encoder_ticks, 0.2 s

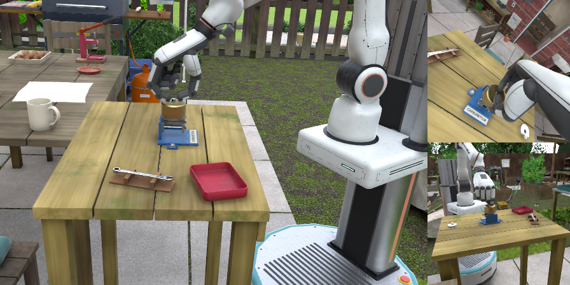R joints 20 2 114 -13 32 1, 601 -178 107, 0 1 -100, 91 -42 -1, 3, tips 24 49 155, 25 84 156, 9 61 105, -14 57 94, -30 56 85. Torso joints 421. Base. Camera 1139 784 477, -53 -75 -40, -83 55 6
2271,2066,3350,1895,2409,2062,3,24,49,155,25,84,156,9,61,105,-14,57,94,-30,56,85,421,0,0,2048

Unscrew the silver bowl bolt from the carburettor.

2233,2068,3347,1703,2447,2324,3,25,49,155,25,84,156,9,62,105,-14,57,93,-30,56,85,421,0,0,2048
